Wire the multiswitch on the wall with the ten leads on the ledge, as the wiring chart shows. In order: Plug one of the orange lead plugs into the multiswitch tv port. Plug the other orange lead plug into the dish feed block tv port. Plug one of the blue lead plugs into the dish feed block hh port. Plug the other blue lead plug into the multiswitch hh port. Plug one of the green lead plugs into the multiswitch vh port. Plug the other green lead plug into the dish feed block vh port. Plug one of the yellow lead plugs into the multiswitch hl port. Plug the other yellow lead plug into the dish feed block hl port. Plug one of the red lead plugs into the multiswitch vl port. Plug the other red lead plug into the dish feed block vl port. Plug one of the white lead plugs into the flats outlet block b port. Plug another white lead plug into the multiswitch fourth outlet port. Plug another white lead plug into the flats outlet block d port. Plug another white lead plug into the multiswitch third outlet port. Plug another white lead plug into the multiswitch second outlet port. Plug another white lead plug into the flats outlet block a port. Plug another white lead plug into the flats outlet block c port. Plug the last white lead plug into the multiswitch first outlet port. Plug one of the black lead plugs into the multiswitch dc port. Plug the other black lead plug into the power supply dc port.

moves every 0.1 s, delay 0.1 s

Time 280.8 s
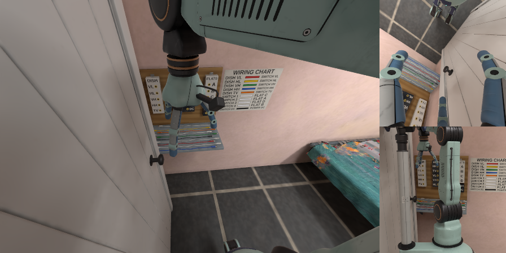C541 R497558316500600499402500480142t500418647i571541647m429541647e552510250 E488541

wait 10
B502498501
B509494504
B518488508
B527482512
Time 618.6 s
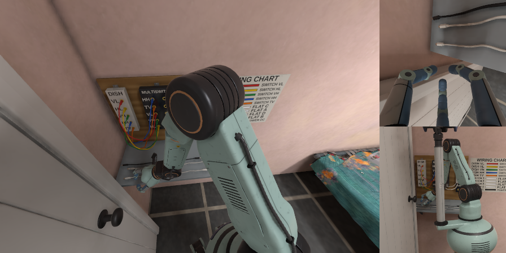C544 R436660319429570505567569473027t500479647i519511647m481511647e504533299 E475543

R460518523510486498500
R463511526509489498500
R469508526508492499500
R479506518506495499500
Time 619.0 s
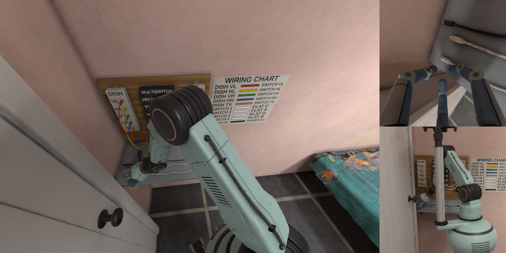C544 R419666329431572502572569495027t500479647i519511647m481511647e495543304 E475543

R491504509503498500500
R497502504
R499500502501500500500
hold
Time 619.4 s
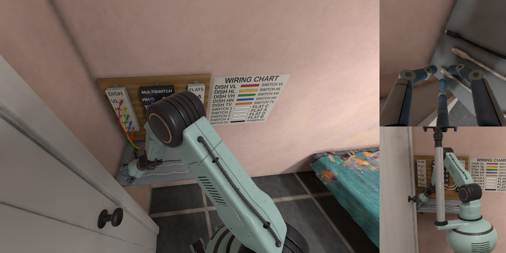C544 R417668332431572502572569499027t500479647i519511647m481511647e494545305 E475543

R500500500
hold
R500503498500498500500
R499505496500496500500
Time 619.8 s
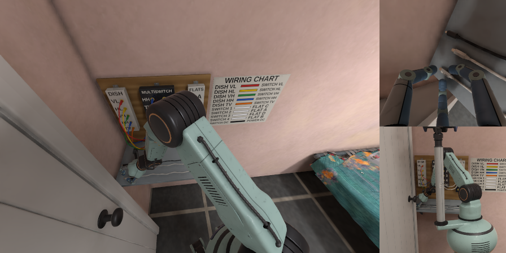C544 R417668331431572502572569500027t500479647i519511647m481511647e493546306 E475543

R499507498500497500500
R499507500t500505500i495497500m505497500
R500505500
R500503500t500505500
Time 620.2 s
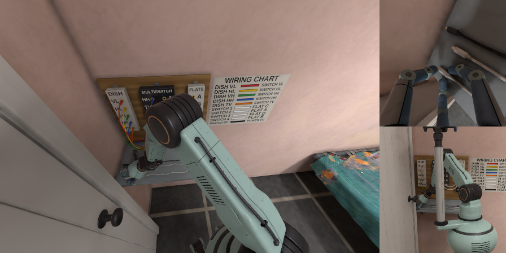C544 R416671331431572500572569502021t500482647i516509647m484509647e492548307 E475543

Rt500505500i495497500m505497500
R500501500t500505500i495497500m505497500
Rt500505500i495497500m505497500
Rt500505500i499499500m501500500
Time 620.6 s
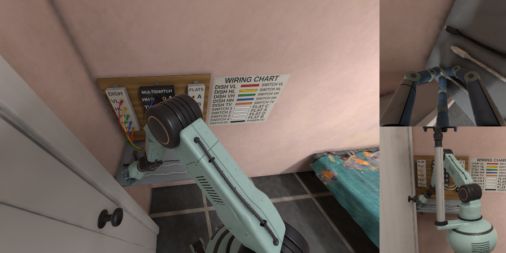C544 R417671331431572500572569502010t500488647i512507648m488506647e492548307 E475543

Rt500505500i499500499
Rt500505500m501501499
Rt500505500
Rt500506496i488494494m512494494
